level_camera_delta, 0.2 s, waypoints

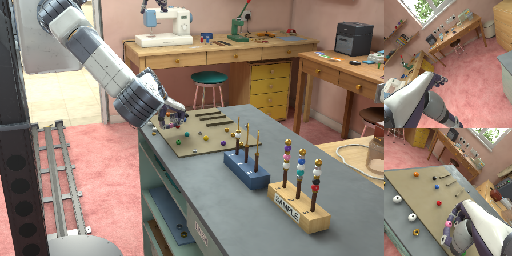R -71 558 1387, 0 100 0, 80 0 61, 4, tips 18 33 106, 18 60 107, 7 44 64, -10 41 58, -21 41 53. L -164 206 1893, 0 100 0, -79 0 -61, 96, tips 15 12 123, 21 -106 124, 4 -106 125, -13 -107 122, -28 -104 102. Base. Camera 591, 0 37 93, 100 0 0

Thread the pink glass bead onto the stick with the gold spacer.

R526466473500500500497t499502499i501497499m500501500r500500500l501499500 L500500500 B500500500
